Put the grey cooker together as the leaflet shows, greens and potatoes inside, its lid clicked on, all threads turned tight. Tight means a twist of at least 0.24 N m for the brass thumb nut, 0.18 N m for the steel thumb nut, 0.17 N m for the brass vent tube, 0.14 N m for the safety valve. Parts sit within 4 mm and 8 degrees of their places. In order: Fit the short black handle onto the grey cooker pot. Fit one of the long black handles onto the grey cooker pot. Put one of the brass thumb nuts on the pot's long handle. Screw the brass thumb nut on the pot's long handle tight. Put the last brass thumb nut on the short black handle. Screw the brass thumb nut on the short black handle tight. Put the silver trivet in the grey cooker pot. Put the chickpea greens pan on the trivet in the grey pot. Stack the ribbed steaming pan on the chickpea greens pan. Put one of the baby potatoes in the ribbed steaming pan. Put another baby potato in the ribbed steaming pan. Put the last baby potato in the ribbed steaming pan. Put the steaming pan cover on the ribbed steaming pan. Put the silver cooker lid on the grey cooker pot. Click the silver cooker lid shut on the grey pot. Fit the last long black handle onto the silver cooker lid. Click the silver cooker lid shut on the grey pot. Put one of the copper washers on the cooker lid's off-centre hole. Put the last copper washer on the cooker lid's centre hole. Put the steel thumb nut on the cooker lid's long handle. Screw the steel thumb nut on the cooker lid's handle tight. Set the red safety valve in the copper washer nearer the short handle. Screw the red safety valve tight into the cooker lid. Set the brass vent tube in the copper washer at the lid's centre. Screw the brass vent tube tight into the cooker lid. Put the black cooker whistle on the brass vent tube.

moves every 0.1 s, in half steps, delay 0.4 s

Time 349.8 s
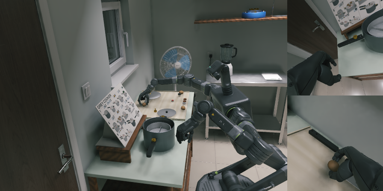C522 R485719735499598482400500509037t515521624i523573626m506572625r490540566l479540560e587668733 L544677513500600500599500512019t515477625i515430625m506457575r490460566l478461560e620666470

Rt500512497i499494499m500492498r500500497l501501498
Rt500513497i499493499m499491498l500500498
Rr500500497l500500498
Rt501514497r500500497l500500498
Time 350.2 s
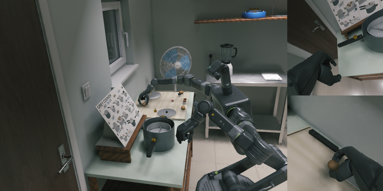C522 R485719735499598482400500509033t515523624i524570625m507572625r490540563l479540557e587668733 L544677513500600500599500512019t515477625i515430625m506457575r490460566l478461560e620666470

Rl500501498
R501494490r500501498l500501498
R503486474l500501498
R506474452
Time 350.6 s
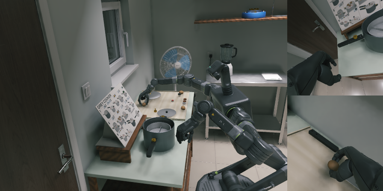C522 R485719735499598482400500509032t515523624i524569625m506571625r491540560l479540554e587668733 L544677513500600500599500512019t515477625i515430625m506457575r490460566l478461560e620666470

R508462428r499501499l500501499e510476503
R508454410
R509450400
R510448398r500501499
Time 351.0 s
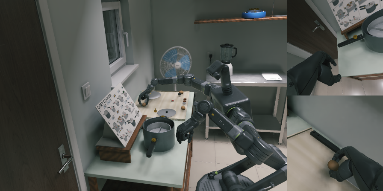C522 R485717731499598482400500509032t515523624i523569626m506571626r491541557l478541552e587668734 L544677513500600500599500512019t515477625i515430625m506457575r490460566l478461560e620666470

R510448398
R510448396e485472488
R510450398e478468481
R510450396e475470478
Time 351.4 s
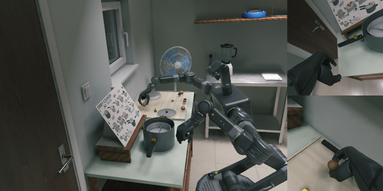C522 R486709713498598483400500509032t515523624i523569626m506571626r490542557l478542551e589663734 L544677513500600500599500512019t515477625i515430625m506457575r490460566l478461560e620666470

R510448398e471470474
R512452397e470464470
R512452397
R514456397
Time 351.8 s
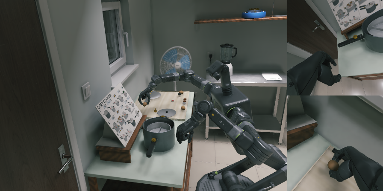C522 R488699692498598483400500509032t515523624i523569626m506571626r490542556l478542551e586658732 L544677513500600500599500512019t515477625i515430625m506457575r490460566l478461560e620666469

R514460395
R517464391e462462450
R517470391e463462447
R518474394e463464443
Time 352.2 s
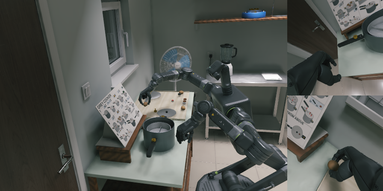C522 R490689671498598483400500509032t515523624i523569626m506571626r490542556l478542551e580651726 L544677513500600500599500512019t515477625i515430625m506457575r490460566l478461560e620666469

R520478394e462470438
R523482392e464470435
R523484390e467468429
R523488390
